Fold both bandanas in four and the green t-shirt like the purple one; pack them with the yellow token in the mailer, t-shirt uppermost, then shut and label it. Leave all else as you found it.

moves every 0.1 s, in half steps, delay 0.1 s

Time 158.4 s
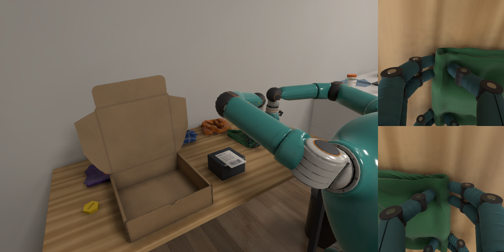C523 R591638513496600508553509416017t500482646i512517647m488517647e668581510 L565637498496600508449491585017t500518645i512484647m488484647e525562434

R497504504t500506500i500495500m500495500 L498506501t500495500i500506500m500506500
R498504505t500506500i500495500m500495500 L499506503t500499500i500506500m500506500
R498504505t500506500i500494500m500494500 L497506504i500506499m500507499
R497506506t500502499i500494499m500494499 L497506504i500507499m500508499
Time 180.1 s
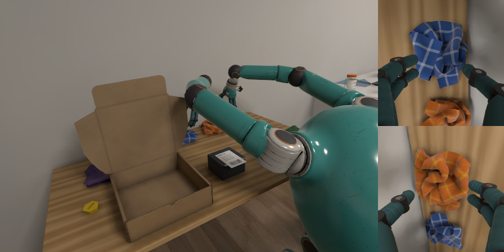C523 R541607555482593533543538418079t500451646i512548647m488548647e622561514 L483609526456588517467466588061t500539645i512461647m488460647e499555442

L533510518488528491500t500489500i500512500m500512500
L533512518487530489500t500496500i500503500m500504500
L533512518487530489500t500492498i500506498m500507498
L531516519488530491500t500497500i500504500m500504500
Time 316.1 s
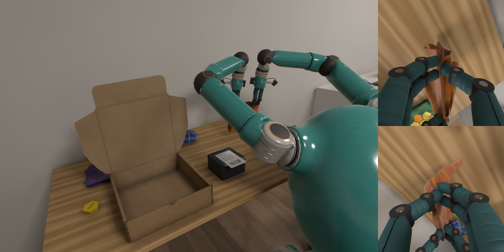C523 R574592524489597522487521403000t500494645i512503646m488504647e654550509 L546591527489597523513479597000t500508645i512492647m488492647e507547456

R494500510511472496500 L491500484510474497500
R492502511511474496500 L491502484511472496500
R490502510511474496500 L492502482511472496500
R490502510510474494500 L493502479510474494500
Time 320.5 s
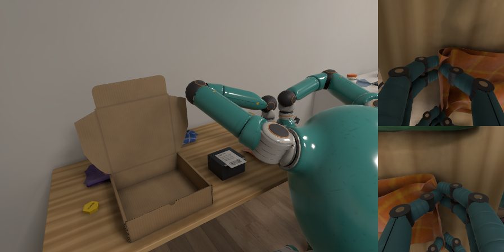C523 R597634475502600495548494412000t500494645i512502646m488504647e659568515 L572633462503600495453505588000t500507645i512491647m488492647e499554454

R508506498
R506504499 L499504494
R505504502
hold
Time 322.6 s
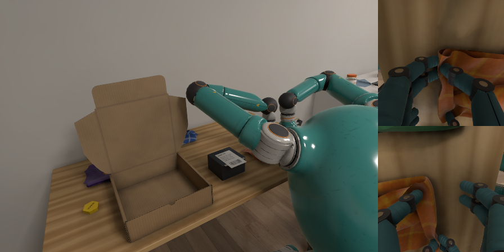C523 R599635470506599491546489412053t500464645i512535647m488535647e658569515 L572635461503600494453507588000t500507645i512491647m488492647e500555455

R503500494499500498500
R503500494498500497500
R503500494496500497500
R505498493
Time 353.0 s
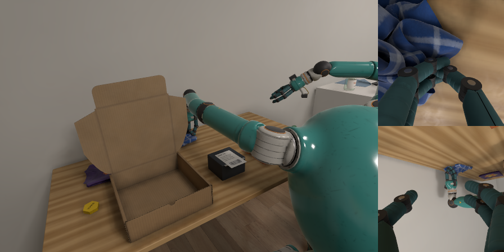C523 R598585520422556529465500406069t500456646i512543646m488543646e717562492 L488637544499600505579498561000t500493641i512505644m488503643e509581469

L503474501
L506472503
L507474505
L509478504
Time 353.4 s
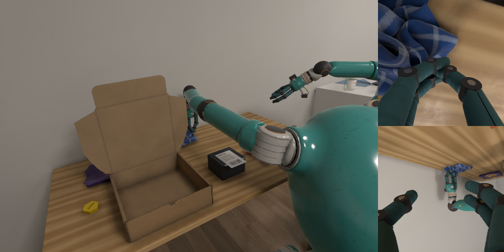C523 R598585520422556529465500406069t500456646i512543646m488543646e717562492 L489632544499600505579498561000t500493641i512505644m488503643e510579470

Lt500512504i500491503m500493503
L503496501
hold
hold
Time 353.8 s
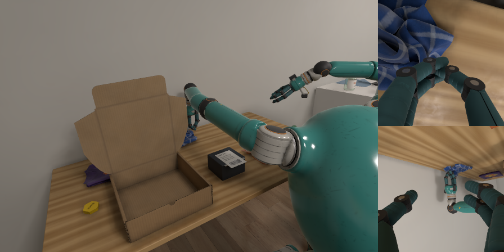C523 R598585520422556529465500406069t500456646i512543646m488543646e717562492 L490629545499600505579498561000t500497642i512503644m488502644e511577471

Lt500509504m500493503
Li500492503
Lt500510503m500492503
hold
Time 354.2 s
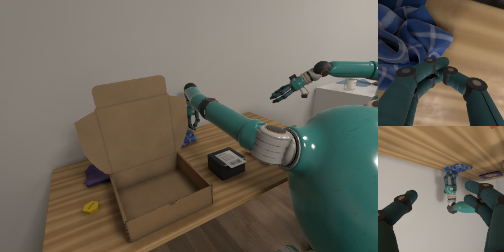C523 R598585520422556529465500406069t500456646i512543646m488543646e717562492 L490629545499600505579498561000t500497642i512503643m488502644e512577471

Li500491503
Lt500508503
Lt500508503i500491504
Lt500508503
hold
Lt500508502
hold
Lt500508502i500490504m500491504
Lt500510503i500488505m500489505
Lt500519504i500478506m500479506
Lt500530504i500469506m500469506
Lt500535504i500463506m500464506
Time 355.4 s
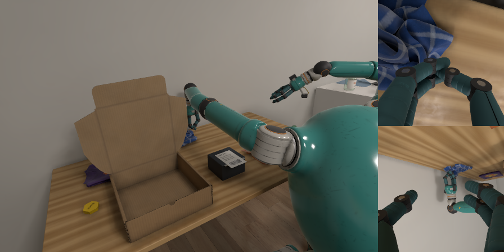C523 R598585520422556529465500406069t500456646i512543646m488543646e717562492 L490629545499600505579498561000t500500639i512504642m488503642e512577471

Lt500529504m500472503
Lt500513501i500485500m500486500
Lt500504501i500494500m500495499
Li500498500m500499499
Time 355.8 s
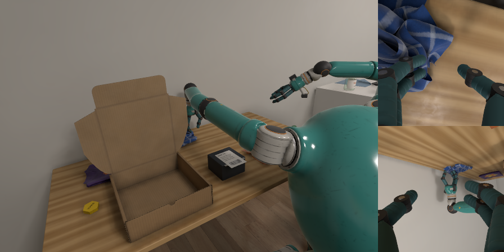C523 R598585520422556529465500406069t500456646i512543646m488543646e717562492 L490629545499600505579498561049t500535644i512469648m488468648e512577471

Lt500499500i500500499m500501499
Lt500498500i500501499
L498498501
L498496501i500501500m500501500
Lt500499501
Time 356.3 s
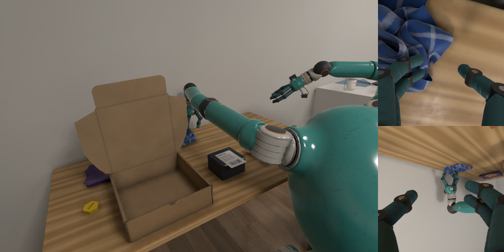C523 R598585520422556529465500406069t500456646i512543646m488543646e717562492 L490629545499600505579498561049t500534645i512468647m488468647e512577471

L499498498498500501500
L499496498
Lt500499500i500501499m500501499
L498496501501500502500i500501500
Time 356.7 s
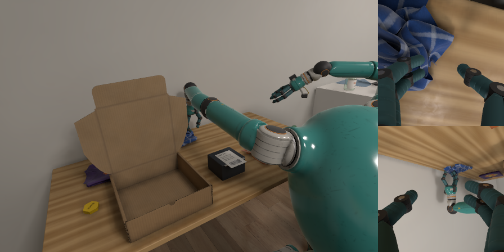C523 R598585520422556529465500406069t500456646i512543646m488543646e717562492 L490628545499600504579498561048t500533646i512468647m488468647e513577471

hold
L497496499
hold
hold
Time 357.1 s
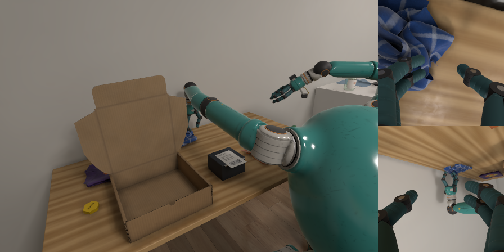C523 R598585520422556529465500406069t500456646i512543646m488543646e717562492 L489628545498600504579499561046t500533645i512469647m488469646e513577471

L500498500
hold
L500498500498500501500
hold
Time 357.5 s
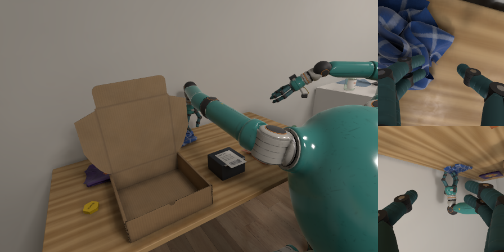C523 R598585520422556529465500406069t500456646i512543646m488543646e717562492 L489628545498600504579499561046t500533645i512469647m488469646e513576471

L500498500
hold
hold
hold
L500502500500504500500t500495500i500505500m500504500
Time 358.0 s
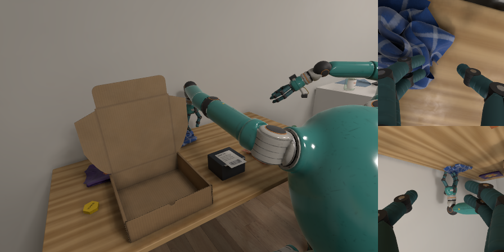C523 R598585520422556529465500406069t500456646i512543646m488543646e717562492 L489627544498600504579499561046t500533645i512469647m488469646e514576472

L498502501500508500500
L497502499502516499500t500499500i500501500m500500501
L499502498502524499500t500493498i500506498m500505499
L496504497501530502500t500498500i500501500m500502500
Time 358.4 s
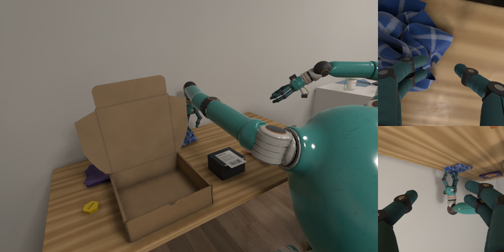C523 R598585520422556529465500406069t500456646i512543646m488543646e717562492 L489628544498600504584499554040t500529645i512473647m488471647e513576472

L497504499501536502500t500494499i500505499m500505499
L497504499502536499500t500502501i500499501m500500501
L497504499502536499500
L497506499502536499500
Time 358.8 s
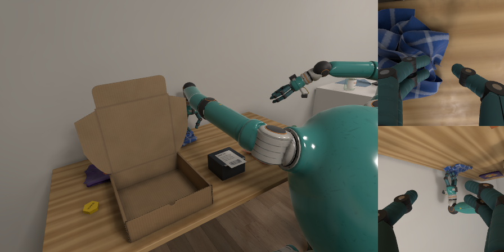C523 R598585520422556529465500406069t500456646i512543646m488543646e717562492 L489628544499600506595499531033t500525645i512475646m488475646e510577470

L499506498500536500500
L500504500500536500500
L500504500503538501500
L500504500503536501500
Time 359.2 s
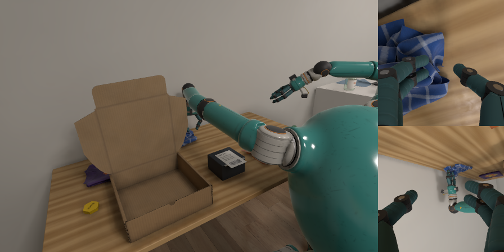C523 R598585520422556529465500406069t500456646i512543646m488543646e717562492 L488629544501600506600499504036t500527645i512475647m488474647e510577469

L497504499503536501500
L500504500502536499500
L499504498502536499500
L500504500502532499500
